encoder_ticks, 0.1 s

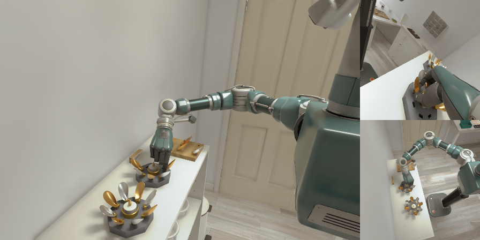R joints 83 48 -92 89 131 -71 -84, 495 -95 45, -3 16 -99, -39 91 16, 2, tips 14 35 124, 16 58 125, 6 45 63, -10 42 56, -22 42 51. Torso joints 845. Camera 192 500 490, 37 -86 -36, -91 -41 6
2991,2596,1003,3057,3543,1245,1093,2,14,35,124,16,58,125,6,45,63,-10,42,56,-22,42,51,845

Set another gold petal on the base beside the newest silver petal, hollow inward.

2984,2595,1003,3055,3540,1248,1088,0,17,51,118,18,42,119,6,45,63,-10,43,56,-21,42,50,845
